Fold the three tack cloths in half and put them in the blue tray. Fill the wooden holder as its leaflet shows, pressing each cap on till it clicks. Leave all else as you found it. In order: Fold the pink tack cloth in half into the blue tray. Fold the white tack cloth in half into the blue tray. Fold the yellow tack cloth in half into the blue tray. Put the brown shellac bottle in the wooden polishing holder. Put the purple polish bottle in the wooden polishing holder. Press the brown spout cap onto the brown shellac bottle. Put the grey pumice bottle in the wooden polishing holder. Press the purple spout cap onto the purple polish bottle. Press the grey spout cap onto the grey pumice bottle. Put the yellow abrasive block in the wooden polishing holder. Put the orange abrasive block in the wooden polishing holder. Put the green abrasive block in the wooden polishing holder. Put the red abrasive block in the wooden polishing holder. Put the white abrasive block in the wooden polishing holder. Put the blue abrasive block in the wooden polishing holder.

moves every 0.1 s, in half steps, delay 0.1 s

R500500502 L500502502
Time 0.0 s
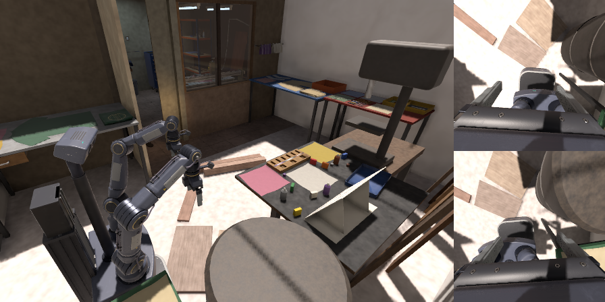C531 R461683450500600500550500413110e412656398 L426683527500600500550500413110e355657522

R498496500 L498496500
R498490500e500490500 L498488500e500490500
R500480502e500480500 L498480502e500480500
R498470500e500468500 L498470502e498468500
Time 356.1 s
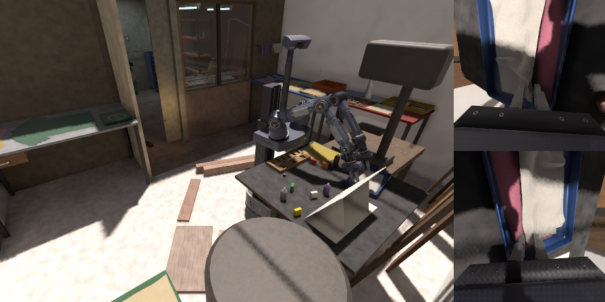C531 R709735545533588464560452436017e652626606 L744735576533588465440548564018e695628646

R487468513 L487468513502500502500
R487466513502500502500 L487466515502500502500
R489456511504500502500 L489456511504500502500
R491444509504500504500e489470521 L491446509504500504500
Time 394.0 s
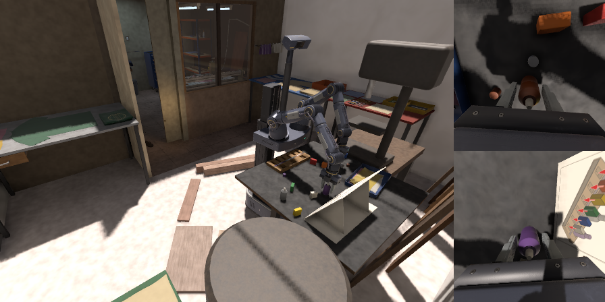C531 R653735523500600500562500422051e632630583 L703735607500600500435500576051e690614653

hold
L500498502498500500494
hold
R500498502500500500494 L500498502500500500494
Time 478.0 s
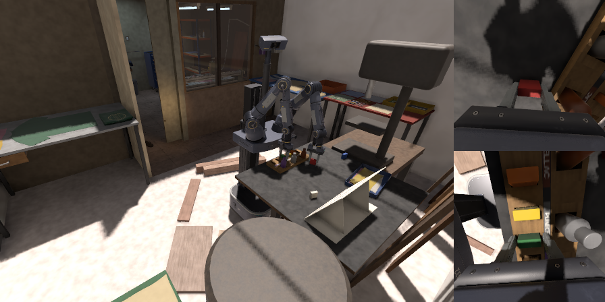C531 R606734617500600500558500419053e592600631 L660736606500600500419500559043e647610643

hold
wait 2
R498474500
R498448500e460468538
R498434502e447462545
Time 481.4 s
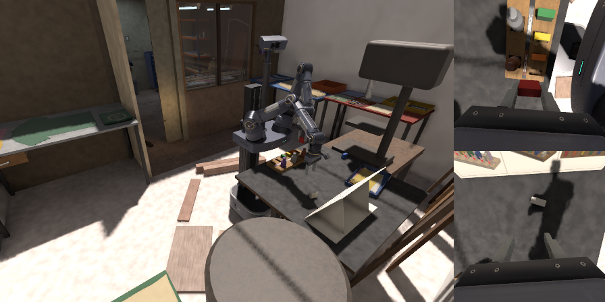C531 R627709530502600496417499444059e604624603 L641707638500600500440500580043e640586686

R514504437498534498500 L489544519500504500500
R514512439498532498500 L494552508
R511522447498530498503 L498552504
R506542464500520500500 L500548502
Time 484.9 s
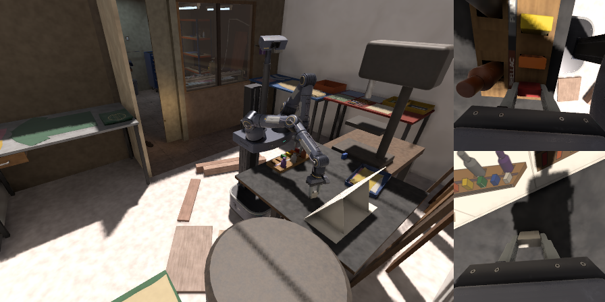C531 R630736514502600496404500470043e604650586 L639734640500600500442500581043e639598654

hold
hold
hold
hold
R498474502e504494506 L498474502
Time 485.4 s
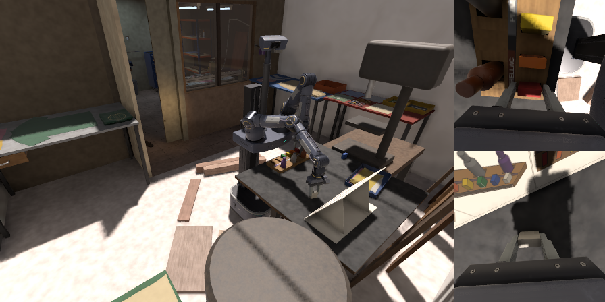C531 R630736514502600496404500470042e604650586 L640734640500600500442500581054e639598654

R498448502 L498448502
R500428502 L498436502
R498426502 L502438502
R498426502 L510442499500496500500
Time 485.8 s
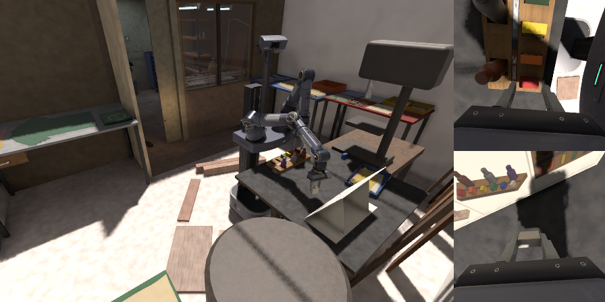C531 R630723514502600496404500470042e604643588 L640723640500600500442500581054e639591668

R498424506500496500500 L520446497500490500500e506480562
R491426519498488500500 L538462494500482500500
R482436535500480500500 L551482493500476500500
R475454547500472500500 L563494490500470500500
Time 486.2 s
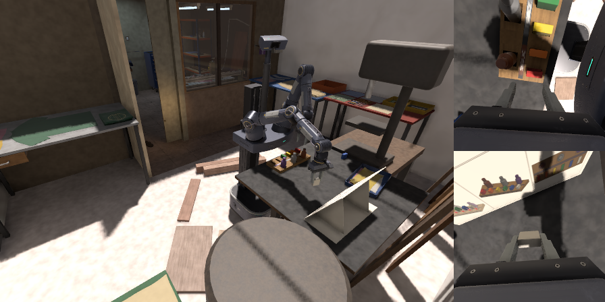C531 R629710516502600495406500465042e603636591 L645715639500600500435500576054e641588677

R473474552500468502500e499446546 L565498488500468500503
R470488558500466502500e501452546 L567500490500468498500
R468494558500466500500 L569500490500468498500
R466498558500464500500 L571500488500468500500
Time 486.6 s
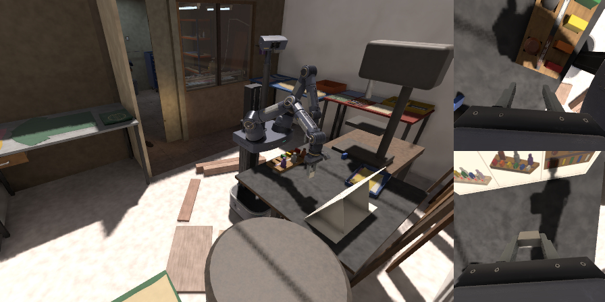C531 R623705527503600496417500444042e602623601 L659715637500600500419500559057e645589677

R468500560502464500500 L573500488500466500500
R468498560502464502500 L573498488500464498500
R466498562500462500500 L573498488500464498500
R466498562500462500500e476460535 L573500488500466500500
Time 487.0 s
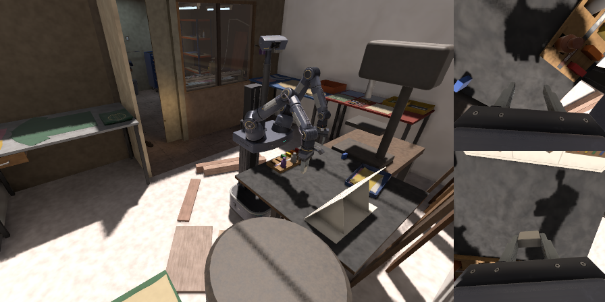C531 R616706541504600497437500422042e596610610 L677715634500600501406500534057e652592672

R466498562500462500500 L573500486500466500503
R466498562500462502500 L575498487498464498500
R466498564500462502500 L575498487498464498500
R466498562500462500500 L571498488500466500500
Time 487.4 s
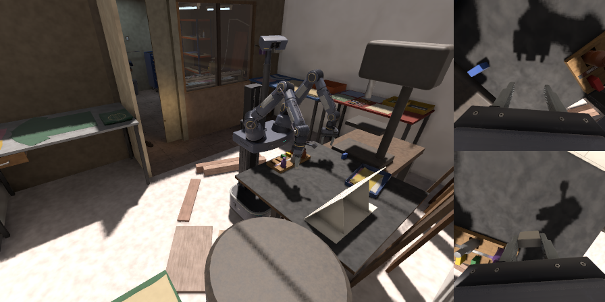C531 R609706554504600498461500408042e589601617 L693715631500600500400500508060e657596668

R466498562500462500500 L571498488500466500500e522526467
R464498562502462500500 L571498488500466498500
R466498562502462500500e462472524 L571500488500466498500
R466500562500462500500 L567500488500468500500
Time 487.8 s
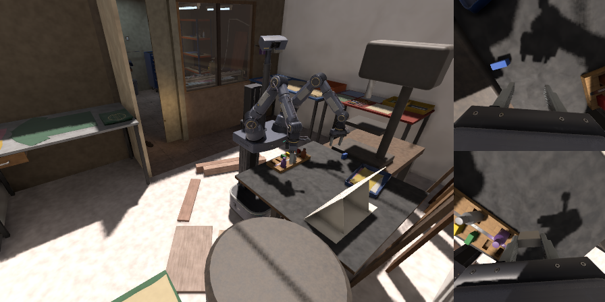C531 R602705567505600500488500401042e580594622 L708715628500600501401500483060e662602662

R466500562500464502500 L565500490498470500500
R466498562500464502500 L563502490498470498500
R466498560500464500500 L559508492500472498500
R466498556500464500500 L547522493500478500500
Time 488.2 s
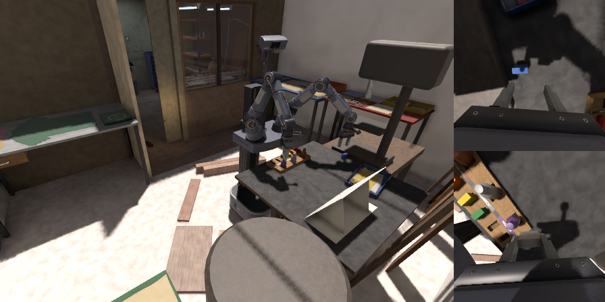C531 R595706580505600500515500401042e569589627 L722716626500600500407500462060e668609657

R468498556500466500500 L534538494500484500500
R470498556500466500500e459486519 L518550497498490500500
R471500554502466500500e461490518 L504550498498496498500
R469504554502466502500 L498534502
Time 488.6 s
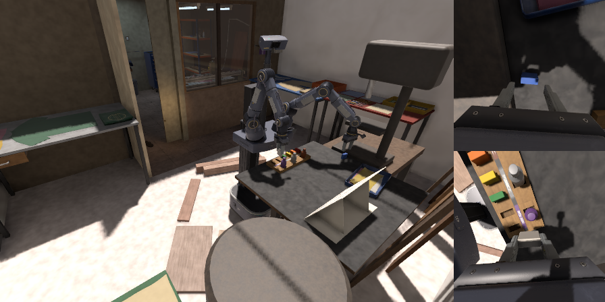C531 R590706590505600501537500407042e562586630 L726724625499600500411499455060e673615654

R471510550500470502500
R475530545500474500500
R482550535500480500500
R487564519
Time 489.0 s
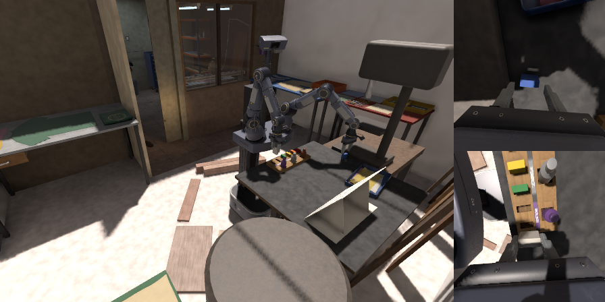C531 R584712600503600503557500418042e558586630 L726727625500600500411500455060e674617653

R496566506500496500500
R498564502
R498558502
R498536502
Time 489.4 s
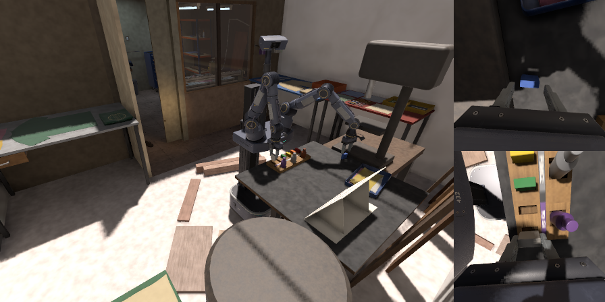C531 R584724601503600503558501419042e567590620 L726727625500600500411500455060e674617653

hold
hold
hold
hold
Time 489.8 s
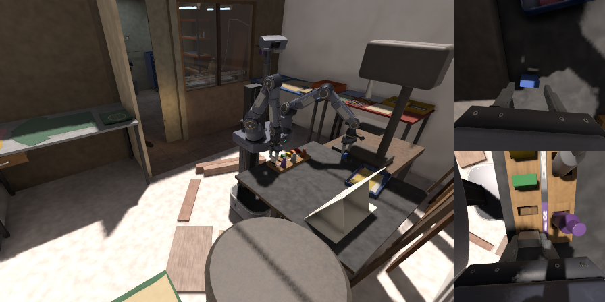C531 R584727601503600503558500419042e570593615 L726727625500600500411500455060e674617653

hold
R498498500 L498500500
R498500498 L498498498
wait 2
R498498502
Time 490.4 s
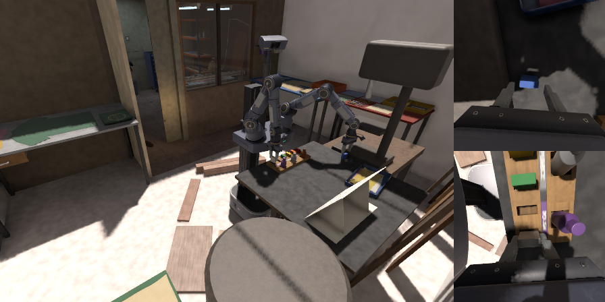C531 R584727600503600503558500419042e570593615 L726727625500600500411500455060e674617653

hold
L498502502
R498502502 L498508502
R498504502 L498512502
R498504502 L498512502
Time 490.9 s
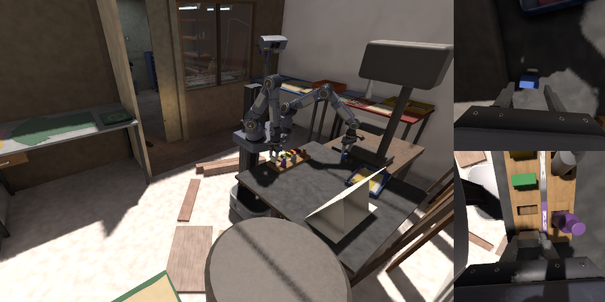C531 R583728601503600503558500419042e571593614 L726728625500600500411500455060e674618652

R500506502 L500512502
R498508502 L500512502
R498510500 L498512502
R498512502 L498512502
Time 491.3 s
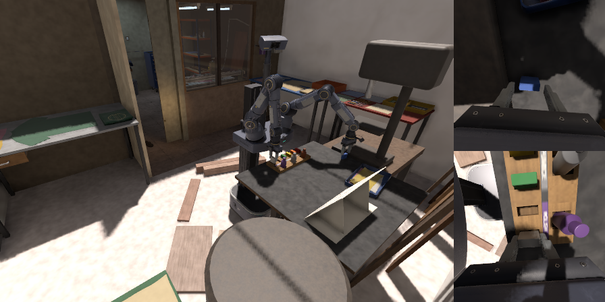C531 R583729601503600503558500419042e572594612 L726731625500600500411500455060e675619652

R498514502 L498512502
R500512500 L500512502
R498512500 L498512502500500500497
R498512502 L498512502
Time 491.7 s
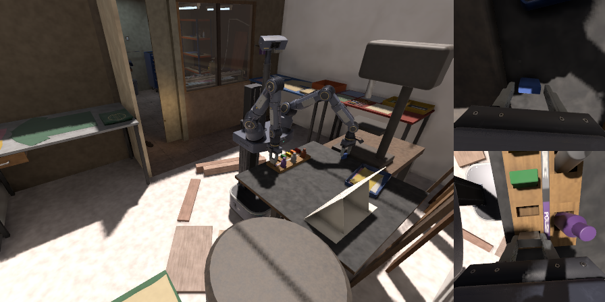C531 R584732601503600503558500419042e574596609 L726734625500600500411500455060e676621651

R498510502 L498510502
hold
hold
hold
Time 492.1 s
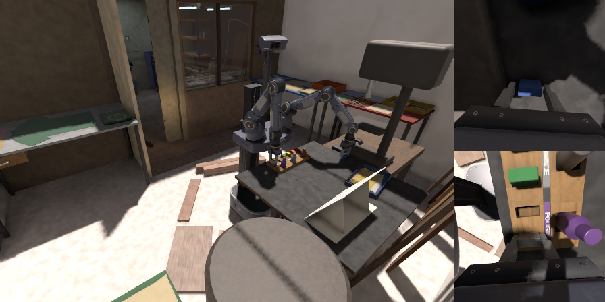C531 R583734601503600503558500419042e574597607 L726736626500600500411500455057e677622651

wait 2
R498500502500500498511 L498498500500502500481
hold
L498498502500500500500
hold
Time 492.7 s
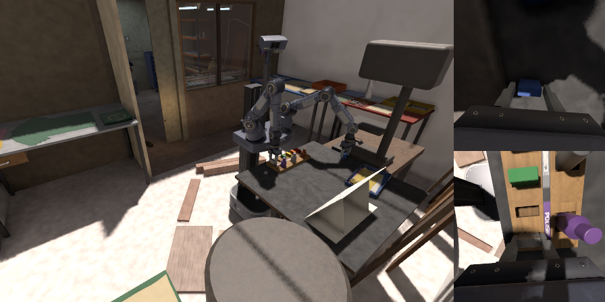C531 R583734601504600503558500419053e574598606 L726736625500600500410500456044e677622651

L500498502
hold
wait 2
R498474500 L498474502
R498448500 L498450500
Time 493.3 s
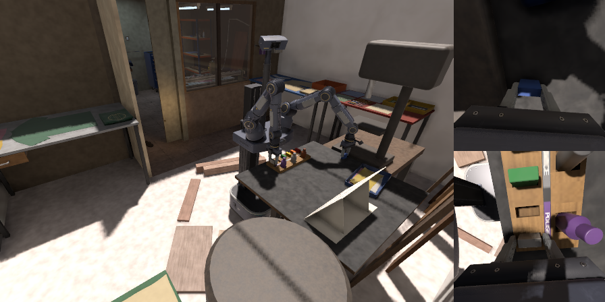C531 R583734601504600503558500419053e573596608 L726736626500600500410500455043e676621651

R500438502e471458578 L494434500
R500440502e469466574 L490432497
R500438500e460470568 L486432495
R498432500e444472565 L479428491500502500500
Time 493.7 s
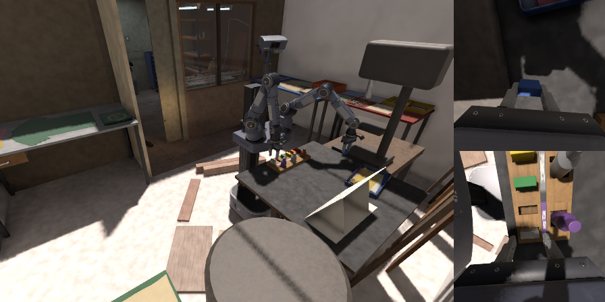C531 R584721601504600503558500419053e564588624 L725723625500600500410500455043e671613655

R496428500e432476560 L466434494500508500500
R492428496500502502505e423482549 L454444497500514500500
R477430483498508502500e416488533 L442456496500520500500
R460444469498512502510e417494513 L432470496500522500500
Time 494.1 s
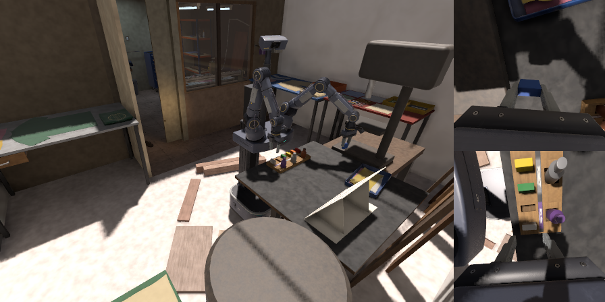C531 R583706600504600503557500418053e548584634 L718710624500600500408500462043e664604660

R445464456500516502500e434500496 L424480495500524500500
R433482448500520502509e455504489 L420486493500526500500
R429494444498522502500 L416490493502528500500
R429498444498520504506 L412496493500528500500e459478512
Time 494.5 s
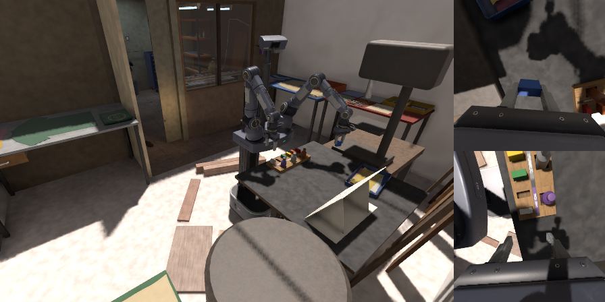C531 R573700592503600502548500412069e538584633 L704706622500600500403500477043e658599663

R433498446498520504500 L410498490500528500500
R433498448498520502505 L406498490500528502500
R435498450498520502500 L404498490500530502500
R437500450500518502504 L402498490500530500500
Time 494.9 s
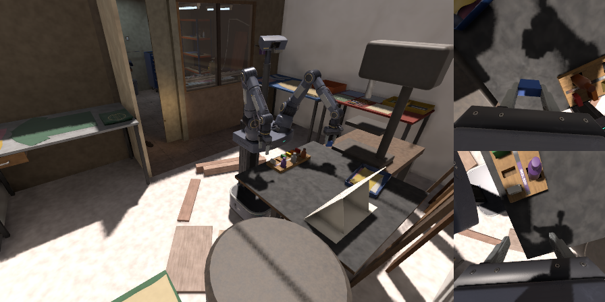C531 R559699580502600501535500406080e533585629 L686706620500600500400500497043e649595666

R443498454500516502500e515502477 L404498490500530500500
R447498457498516502504 L404498490500530500500
R452498461498516504500 L404498490500530502500
R456500467498514502500 L402498490500530502500
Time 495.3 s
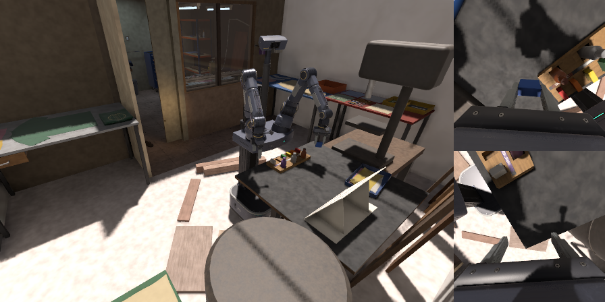C531 R547699570501600501523501403088e535586625 L666706618500600500402500519043e642592668

R475500482 L404500490500528500500e460496498
R490498495 L404500490500528500500e458496495
L404498490500530500500e460498494
L408498490500528502500
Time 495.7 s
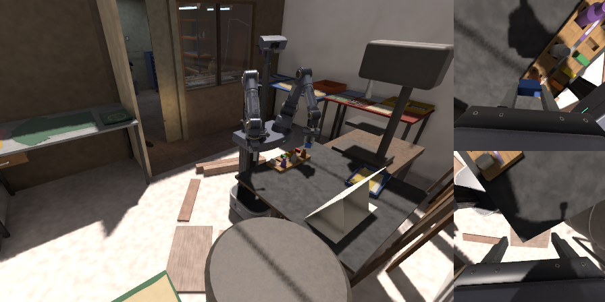C531 R540700565501600500517500401088e537586622 L643706615500600500409500542043e632590668

L406500490500528502500
L406500490500528502500
L410498490500528500500
L414498491498528500500
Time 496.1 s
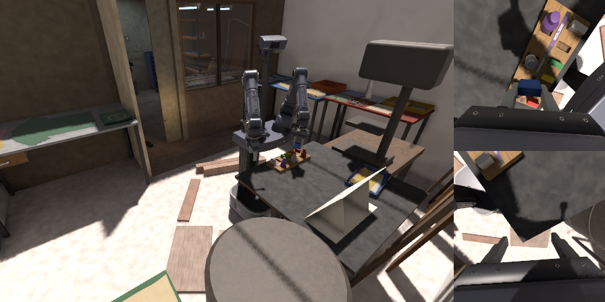C531 R540700565500600500517500401088e537586622 L623706612500600501420500560043e625591666

L414498493498526500500
L416500493500526502500
L420508493500524502500
L428518494500522500500e459516479
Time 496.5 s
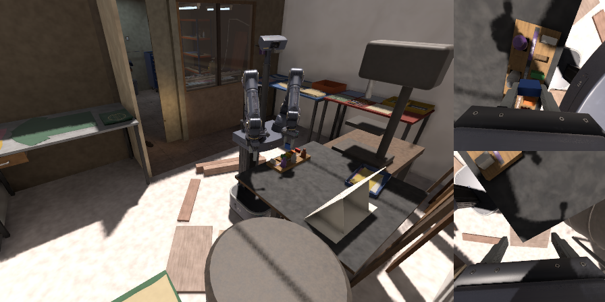C531 R540699565500600500517500401088e537586622 L607706610500600500431500573043e620592664

L446534495500518500500e460520471
L464550498500512500500
R502498502 L482562501
L494562502
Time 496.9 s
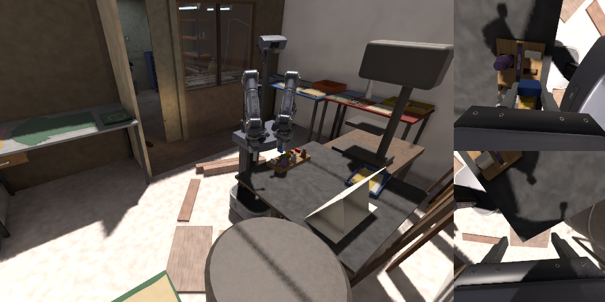C531 R540700565500600500517500401088e537586621 L595715608501600501442500581043e610598656

L500562502498500502500
L502554502
L502534504
L502510504500500500500
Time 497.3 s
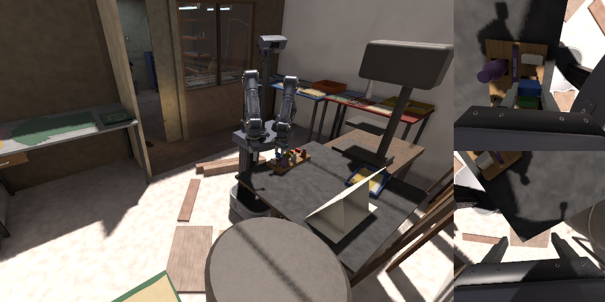C531 R541700565500600500517500401088e537586621 L595726608500600500442500581043e609602650

hold
hold
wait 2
R502498504
hold
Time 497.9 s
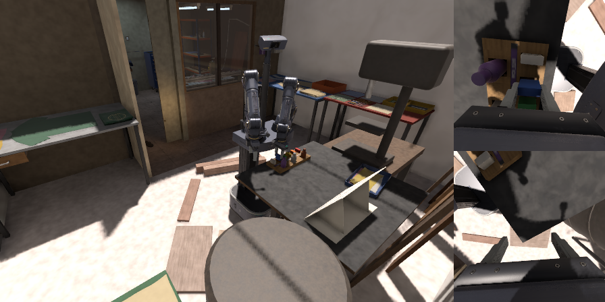C531 R541700565500600500517500401088e537586621 L595728609500600500442500581043e608603649

R502498504
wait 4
L502502502
L502504502
L502504502
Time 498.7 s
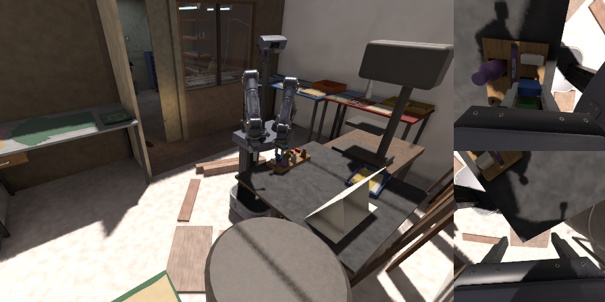C531 R541700565500600500517500401088e537586622 L595728609500600500442500581043e608603649

L500506504
L500510504
L500512502
L500510502
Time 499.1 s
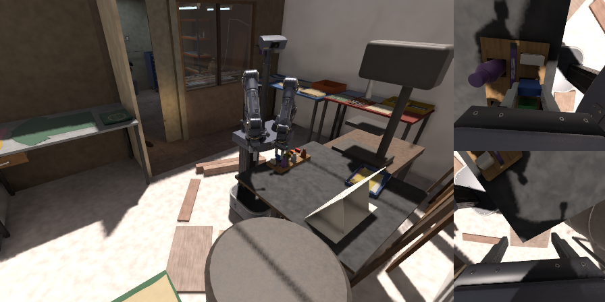C531 R541700565500600500517500401088e537586622 L595730609500600500442500581043e608604648

L500512502
L500512502
L500510502
L502510502
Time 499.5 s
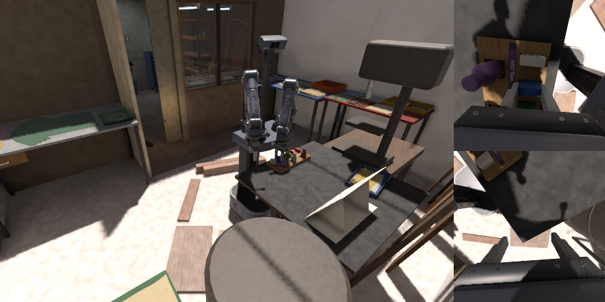C531 R541700565500600500517500401088e537586622 L595733609500600500442500581043e607606646

hold
hold
L500498504
hold
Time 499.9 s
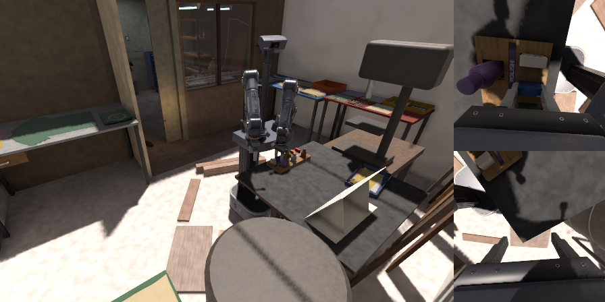C531 R541700565500600500517500401088e537586622 L595734609500600500442500581043e607607645

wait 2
L500500502500500500511
hold
L500498502
hold
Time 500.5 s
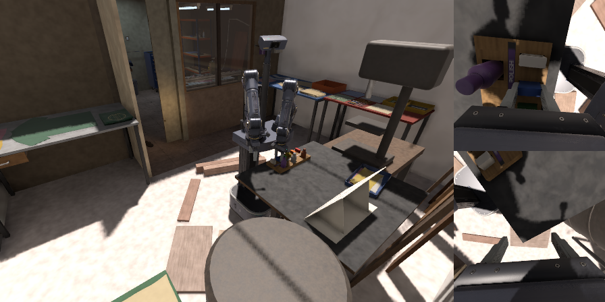C531 R541700565500600500517500401088e537586622 L595734609500600500442500581043e607607645

hold
hold
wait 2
L500474502
L500448502
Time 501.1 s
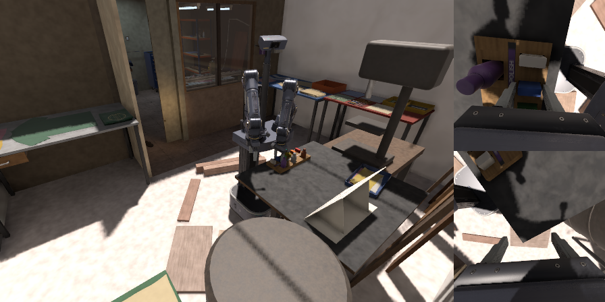C531 R541700565500600500517500401088e537586622 L595734609500600500442500581054e607607645

L502432502
L502430504
L500424502
L500416502e513464553
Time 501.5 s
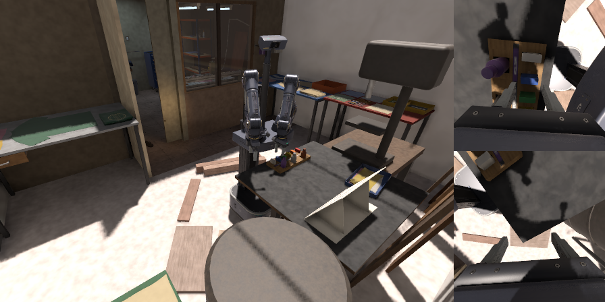C531 R541700565501600500517500401088e537586622 L595717609500600500442500581054e612598655

L502410502
L508410506500500500504
L531416516500496500500
L556428528500494500509
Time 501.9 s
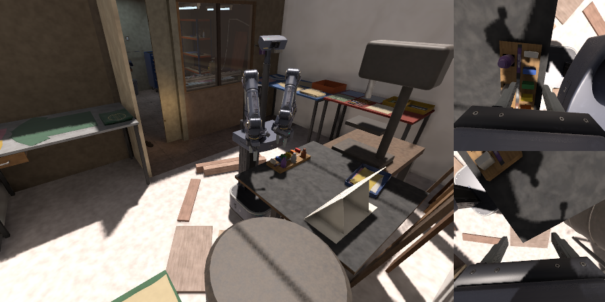C531 R541700565501600500517500401088e537586622 L596701609500600500442500581054e615592664

L580450539500492500500
L591472546500490500510
L597490546500488498500
L601496548500488498505
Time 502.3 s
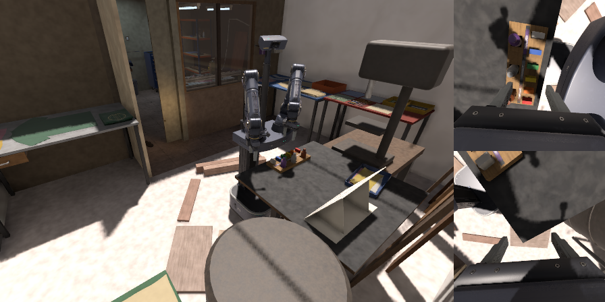C531 R541700565500600500517500401088e537586621 L615692618500600500435500576067e629586680

L599500548500488500500e543494547
L599500548500488500505e539496547
L595498548502490500500
L595498548502490498504
